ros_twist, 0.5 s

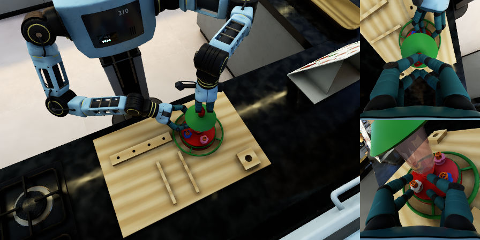R 446 131 75, 45 78 -43, 65 -62 -45, 25, tips 19 -21 131, 19 21 131, -19 21 131, -19 -21 131. L 491 161 236, 0 0 -100, -90 44 0, 0, tips 19 3 130, 19 -8 131, -19 -6 131, -19 5 130. Base. Camera 805 -77 880, -41 20 -89, 42 91 1

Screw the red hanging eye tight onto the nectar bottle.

right_twist: {linear: {x: 0.000, y: 0.000, z: 0.000}, angular: {x: 0.00, y: 0.00, z: 0.00}}
right_gripper: {position: 0.026}
right_thumb: {thumb_x: 0.000, thumb_y: 0.000, thumb_z: 0.000}
right_index: {index_x: 0.000, index_y: 0.000, index_z: 0.000}
right_middle: {middle_x: 0.000, middle_y: 0.000, middle_z: 0.000}
right_ring: {ring_x: 0.000, ring_y: 0.000, ring_z: 0.000}
left_twist: {linear: {x: 0.001, y: 0.001, z: 0.000}, angular: {x: 0.00, y: 0.00, z: 1.97}}
left_gripper: {position: 0.000}
left_thumb: {thumb_x: 0.000, thumb_y: -0.016, thumb_z: -0.012}
left_index: {index_x: 0.000, index_y: 0.022, index_z: -0.022}
left_middle: {middle_x: 0.000, middle_y: 0.020, middle_z: -0.022}
left_ring: {ring_x: 0.000, ring_y: -0.021, ring_z: -0.022}
cmd_vel: {linear: {x: 0.000, y: 0.000}, angular: {z: 0.000}}
